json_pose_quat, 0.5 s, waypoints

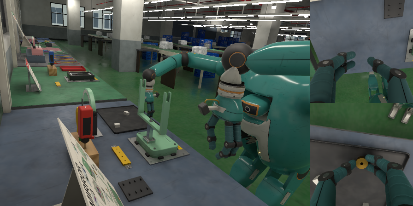R 481 -410 30, 0 0 -100, -35 94 -1, 18, tips 0 -19 145, 12 17 146, -12 16 146. L 512 259 210, 1 0 -100, 0 -100 0, 26, tips 0 22 145, 12 -21 147, -12 -21 146. Base. Camera 863 650 483, -36 -88 -31, -93 35 9
{"right": {"position": [0.481, -0.410, 0.030], "rotation": [0.002, -0.179, 0.984, -0.003], "gripper": 0.018, "thumb": [0.000, -0.019, 0.145], "index": [0.012, 0.017, 0.146], "middle": [-0.012, 0.016, 0.146]}, "left": {"position": [0.512, 0.259, 0.210], "rotation": [0.000, -1.000, -0.001, -0.007], "gripper": 0.026, "thumb": [0.000, 0.022, 0.145], "index": [0.012, -0.021, 0.147], "middle": [-0.012, -0.021, 0.146]}, "base": [0.000, 0.000, 0.000]}

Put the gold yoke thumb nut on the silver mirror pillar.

{"right": {"position": [0.487, -0.319, 0.091], "rotation": [0.003, -0.409, 0.912, -0.001], "gripper": 0.004, "thumb": [0.000, -0.012, 0.143], "index": [0.012, 0.010, 0.144], "middle": [-0.012, 0.011, 0.144]}, "left": {"index": [0.012, -0.021, 0.146], "middle": [-0.012, -0.022, 0.146]}}
